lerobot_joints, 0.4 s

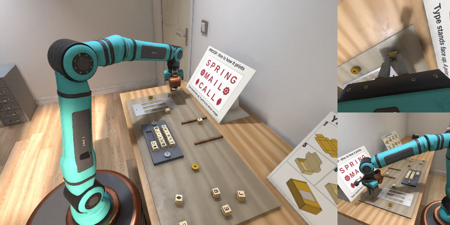R joints -46 9 98 0 73 138, 531 493 871, 0 -1 -100, 100 -2 0, 19. Camera 424 -503 1419, 6 81 -58, 100 -9 -2
{"j1.pos": -46.4, "j2.pos": 9.5, "j3.pos": 97.9, "j4.pos": -0.1, "j5.pos": 72.8, "j6.pos": 137.7, "grip.pos": 17}

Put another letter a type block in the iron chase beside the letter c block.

{"j1.pos": -45.1, "j2.pos": 5.6, "j3.pos": 98.0, "j4.pos": -0.1, "j5.pos": 76.2, "j6.pos": 135.2, "grip.pos": 12}
